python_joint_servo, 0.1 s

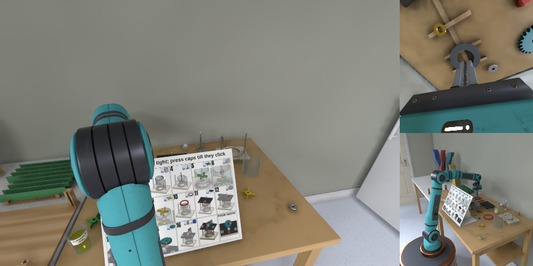R joints -30 12 95 0 73 -59, 675 353 863, -1 0 -100, -100 1 1, 4. Base. Camera -37 -81 1393, 88 7 -47, 7 -100 -1
arm.servo_j([-0.523, 0.212, 1.664, -0.002, 1.268, -1.036])
arm.gripper.move(0.004)
base.move(0.000, 0.000, 0.000)

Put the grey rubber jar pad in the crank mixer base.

arm.servo_j([-0.527, 0.223, 1.668, -0.003, 1.251, -1.044])
arm.gripper.move(0.007)
